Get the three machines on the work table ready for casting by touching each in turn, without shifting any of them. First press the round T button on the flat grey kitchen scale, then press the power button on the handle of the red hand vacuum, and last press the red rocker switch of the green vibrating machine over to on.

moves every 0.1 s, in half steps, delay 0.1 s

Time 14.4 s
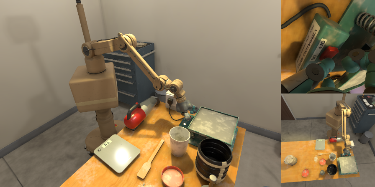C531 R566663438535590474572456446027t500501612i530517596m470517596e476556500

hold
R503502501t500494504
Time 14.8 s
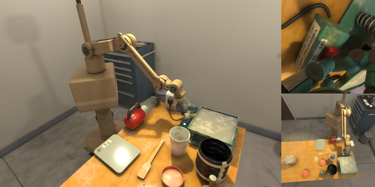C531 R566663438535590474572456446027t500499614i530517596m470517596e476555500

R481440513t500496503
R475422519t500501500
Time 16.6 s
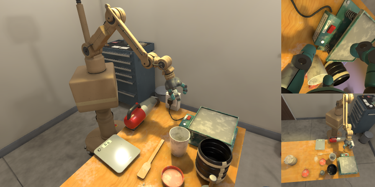C531 R550629449535590474572456446104t500444627i557533622m443533622e462519510

Rt500476492i513508498m487508498
hold
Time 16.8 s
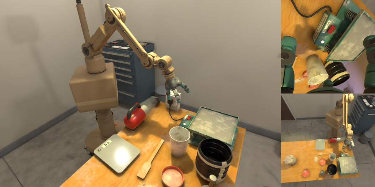C531 R550629449535590474572456446133t500424622i567539621m433539621e462519510

hold
hold
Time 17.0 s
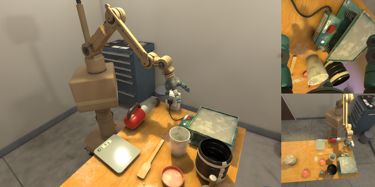C531 R550629449535590474572456446133t500420620i570540620m430540620e462519510

hold
hold
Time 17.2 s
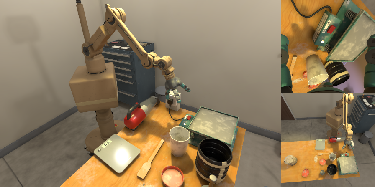C531 R550629449535590474572456446133t500420620i570540620m430540620e462519510

hold
hold
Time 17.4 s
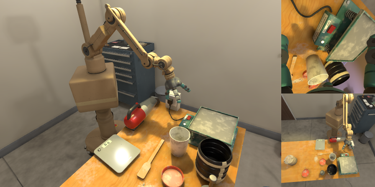C531 R550629449535590474572456446133t500420620i570540620m430540620e462519510

hold
hold
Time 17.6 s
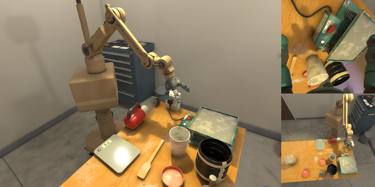C531 R550629449535590474572456446133t500420620i570540620m430540620e462519510

hold
hold
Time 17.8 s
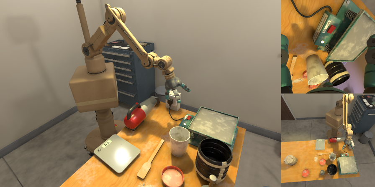C531 R550629449535590474572456446133t500420620i570540620m430540620e462519510

hold
hold
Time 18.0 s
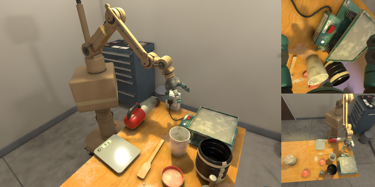C531 R550629449535590474572456446133t500420620i570540620m430540620e462519510

hold
hold
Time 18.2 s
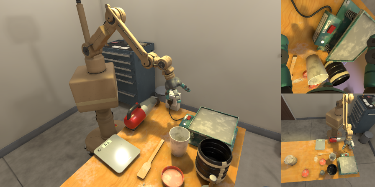C531 R550629449535590474572456446133t500420620i570540620m430540620e462519510

done
